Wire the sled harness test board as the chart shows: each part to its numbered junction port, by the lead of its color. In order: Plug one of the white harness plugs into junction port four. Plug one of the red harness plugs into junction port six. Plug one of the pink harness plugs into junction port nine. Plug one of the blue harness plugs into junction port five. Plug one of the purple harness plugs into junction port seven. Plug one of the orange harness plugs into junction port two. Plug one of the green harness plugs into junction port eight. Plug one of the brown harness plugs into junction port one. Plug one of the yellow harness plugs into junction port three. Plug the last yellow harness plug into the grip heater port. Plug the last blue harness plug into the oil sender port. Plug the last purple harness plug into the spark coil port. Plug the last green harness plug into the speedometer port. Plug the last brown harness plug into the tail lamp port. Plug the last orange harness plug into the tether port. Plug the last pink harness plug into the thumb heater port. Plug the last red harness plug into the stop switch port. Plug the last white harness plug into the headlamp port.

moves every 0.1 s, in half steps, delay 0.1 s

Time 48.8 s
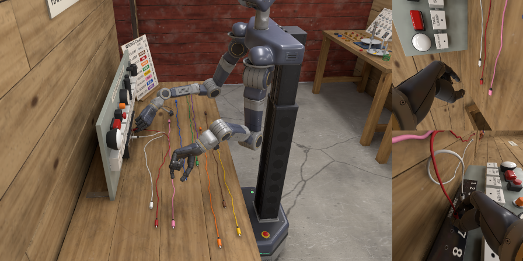C531 R419711605424564494507500400006t517532624i516561625m507545563r490542556l478542551e520681671 L480686478472565429593500463012t515473624i515434625m506456574r490460566l479461560e560690551

Rm500499503r500499506l500499503
Rt499498500m499499508r500499505l501498506
Rm499500505l500500503
R504496501t499500500r500500502l500500503
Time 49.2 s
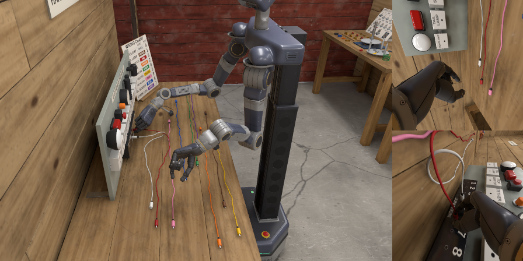C531 R419711605424564494507500400009t516529624i515564626m506543569r490540562l479540556e521681671 L480685478472565429593500463012t515473624i515434625m506456574r490460566l479461560e560690551

R510480502m500500502r500500502l500500502
R515464503t499499500i500501500m500500502r500500502
R513470502m500500502r500500502
R509486501m500500502r500500502l500500501
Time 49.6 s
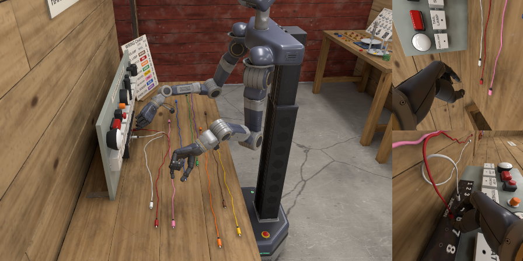C531 R421705605423564494507500400011t515529624i515565626m506543571r490540564l478540558e522681672 L480685478472565429593500463012t515473624i515434625m506456574r490460566l479461560e560690551

R504494501m500500502r500500502
Rm500500502
hold
Rl501499501
R504498501t500499500
R519486501500510500500
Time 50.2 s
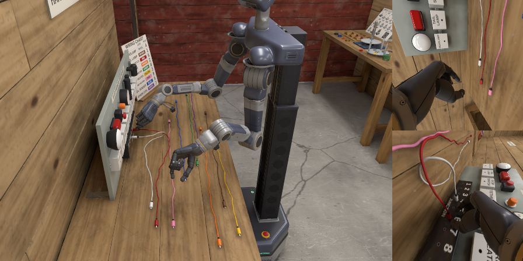C531 R421705605424564494507500400011t515529624i515566626m506543573r490540566l479539559e522681672 L480686478472565429593500463012t515473624i515434625m506456574r490460566l479461560e560690551

R534474500500522500500
R544466499500530500500i500501500
R548464502500534500500
R545470512500536500500
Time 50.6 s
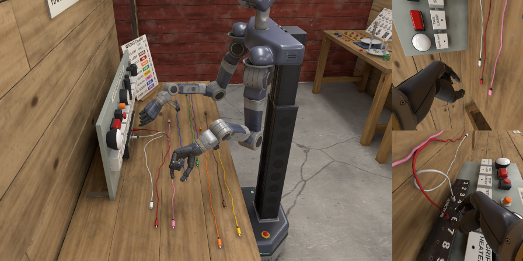C531 R429699606424564508490500400012t515528624i515566626m506543574r490540566l479539560e531686667 L480685478472565429593500463012t515473624i515434625m506456574r490460566l479461560e560690551

R541478522500536500500m500500501
R536490535500536500500
R534500546502536501500
R533504550502536501500
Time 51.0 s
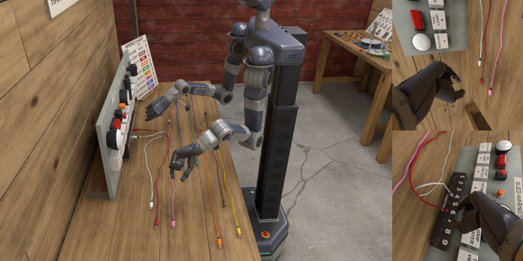C531 R438696612429565528464500407012t515528624i515567626m506543574r490540566l479539560e542689663 L480686478472565429593500463012t515473624i515434625m506456574r490460566l479461560e560690551

R533504550500536500500
R533506550500536500500
R532506552502536501500
R530506551502536501500
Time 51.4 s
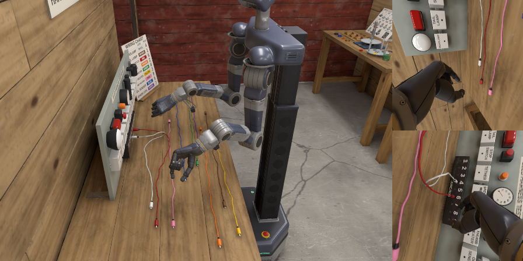C531 R445697624439564546440500420012t515528624i515567626m506543574r490540566l479539560e552690661 L480686478472565429593500463012t515473624i515434625m506456574r490460566l479461560e560690551

R530506551500536500500
R530506551500536500500
R530506551500536500500
R530506548500536500500
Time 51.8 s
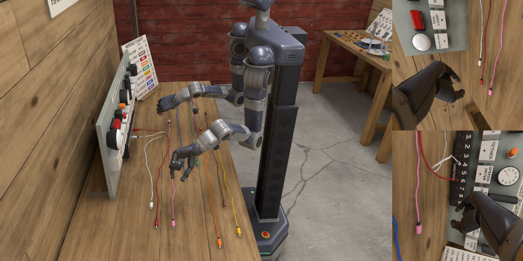C531 R452698636454564561420500440012t515528624i515567626m506543574r490540566l479539560e557690661 L480686478472565429593500463012t515473624i515434625m506456574r490460566l479461560e560690551

R528512544501536498500
R518522530501534498500
R509530519501534498500
R501536508500536500500
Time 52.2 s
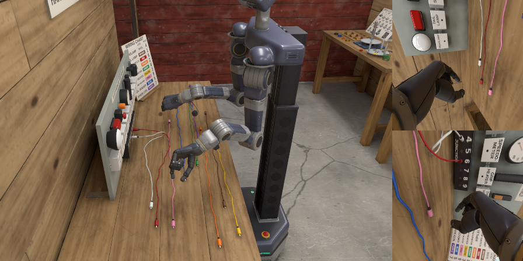C531 R458702644472565571407500463012t515528624i515567626m506543574r490540566l479539560e555690661 L480685478472565429593500463012t515473624i515434625m506456574r490460566l479461560e560690551

R499540502500534500500
R499536502500530500500
R499528502500524500500
R500516500500514500500
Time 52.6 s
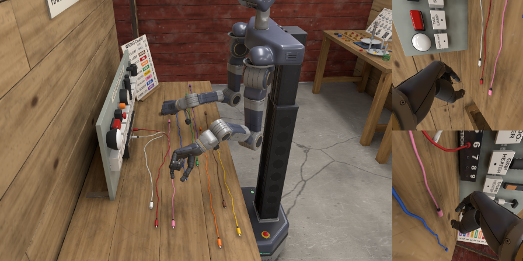C531 R458710645490564576401500487012t515528624i515567626m506543574r490540566l479539560e545689661 L480686478472565429593500463012t515473624i515434625m506456574r490460566l479461560e560690551

R502506501500506500500
R502502501500502500500
hold
R502500501
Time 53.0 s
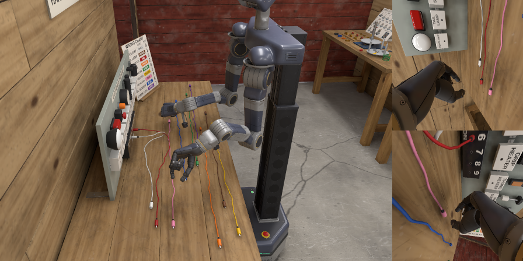C531 R458712645494564577400500492012t515528624i515567626m506543574r490540566l479539560e543689661 L480686478472565429593500463012t515473624i515434625m506456574r490460566l479461560e560690551

hold
hold
R504514501
R506528499500498500500
R506530499500496500500
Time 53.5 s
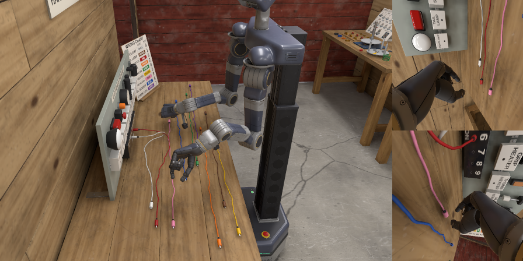C531 R458715645493564577400500491012t515528624i515567626m506543574r490540566l479539560e544689661 L480686478472565429593500463012t515473624i515434625m506456574r490460566l479461560e560690551

R506526499
R503522500
R502516501
R502508501
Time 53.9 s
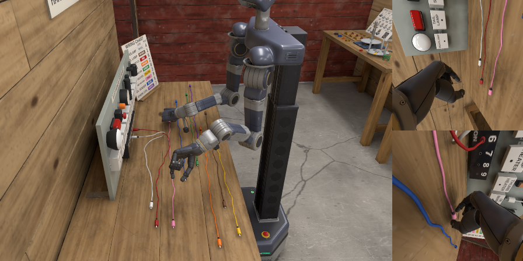C531 R459720644492564577400500490012t515528624i515567626m506543574r490540566l479539560e546689661 L480686478472565429593500463012t515473624i515434625m506456574r490460566l479461560e560690551

hold
hold
Rt500503500i500495499
Rt500504500i500494500
Rt500504500
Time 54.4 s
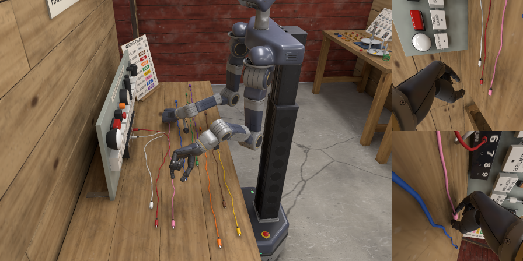C531 R459721644492564577400500490008t515530624i515563625m506543574r490540566l479539560e546689661 L480686478472565429593500463012t515473624i515434625m506456574r490460566l479461560e560690551

Rt500504500i500495500
Rt500503500i501494500
Rt500503500i501494500
Rt500501500i500498499
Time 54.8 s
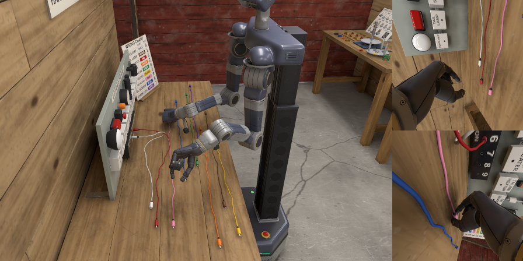C531 R459720644492564577401500490003t515533624i516559626m506543574r490540566l479539560e546689661 L480686478472565429593500463012t515473624i515434625m506456574r490460566l479461560e560690551

Rt501507498i501493497m500500499r500500499l500500499
Rt501513496i502488495m500500497r500500497l500500497
Rt502517494i503485494l501500497
Rm500500497r500500497
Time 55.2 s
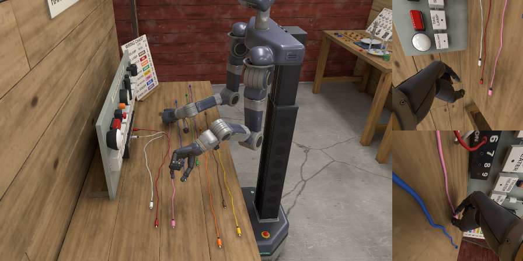C531 R459721644492564577400500490001t515534624i516558625m506543572r490540564l479539557e546689661 L480686478472565429593500463012t515473624i515434625m506456574r490460566l479461560e560690551

Ri503484494m500500497r500500497l501501497
R502500501m500500497
Rm500500497r500500497
Rm500500497r500500497l500500498
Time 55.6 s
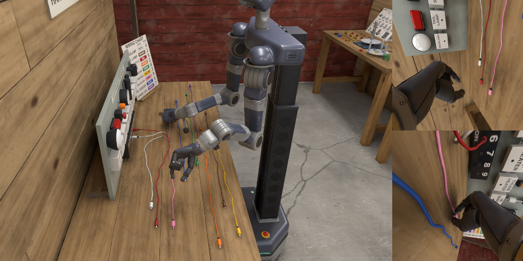C531 R459720644492564577400500490001t515535624i517558625m506543569r490540561l479540555e546689661 L480685478472565429593500463012t515473624i515434625m506456574r490460566l479461560e560690551

hold
Rm500500497r500501497l500500498
R502500501
R502490501500496500500m500500497l500501499
R502478501500492500500
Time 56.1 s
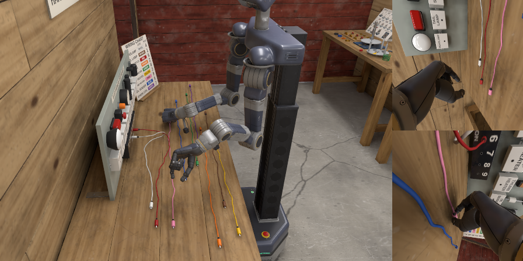C531 R459720644492564577401500490001t515535624i517558625m506543565r491541557l479540552e547690661 L480686478472565429593500463012t515473624i515434625m506456574r490460566l479461560e560690551

R504466501500484500500t503515495m500501498r499501499l500501499
R506460502500474500500
R507456505500468500500
R507454505500466500500r500502499l500501499
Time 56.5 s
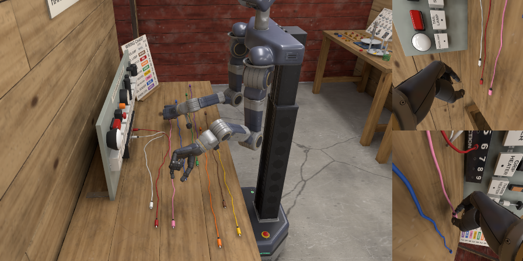C531 R459713644481564574403500474001t516535624i517558625m506544563r490542556l478541551e556690661 L480686478472565429593500463012t515473624i515434625m506456574r490460566l479461560e560690551

R503456502500464500500
R499460502500464500500
R490468500500464500500
R481478496500464500500
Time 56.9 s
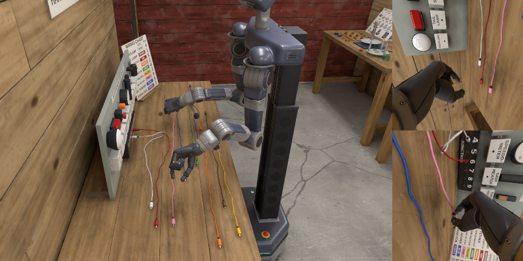C531 R458704644462564566414501449002t516535624i517558625m506544563r490543555l478542550e565689659 L480686478472565429593500463012t515473624i515434625m506456574r490460566l479461560e560690551

R472488495499464502500
R465492495499464502500
R462494495500464500500
R461494492500462500500
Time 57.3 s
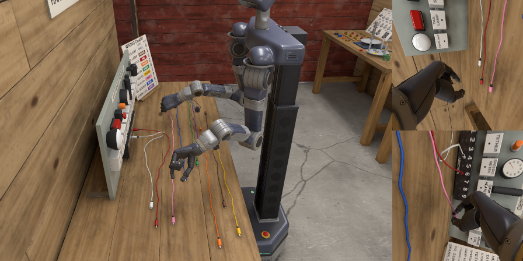C531 R450701642445564553431500428002t516535624i517558625m506544563r490543555l478542550e563689659 L480686478472565429593500463012t515473624i515434625m506456574r490460566l479461560e560690551

R461494492500462500500
R462494495500464500500
R463496493499464502500
R461496492499464502500
